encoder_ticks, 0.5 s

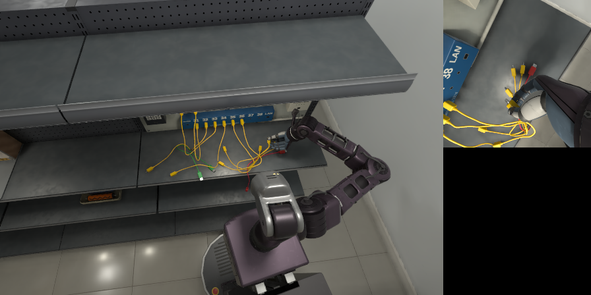R joints 46 77 -42 121 88 -75 151, 439 -248 1167, 41 76 -50, -10 -50 -86, 9, tips 13 31 105, 17 53 106, 4 52 107, -11 45 101, -23 46 92. Torso joints 839. Base. Camera 1 106 2001, 48 -14 -87, -29 -96 -1
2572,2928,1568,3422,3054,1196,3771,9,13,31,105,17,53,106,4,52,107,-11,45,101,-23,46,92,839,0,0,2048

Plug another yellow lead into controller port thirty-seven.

2570,2931,1569,3420,3057,1199,3766,0,13,46,99,17,42,103,4,47,104,-10,44,101,-23,46,92,839,-1,-3,2048
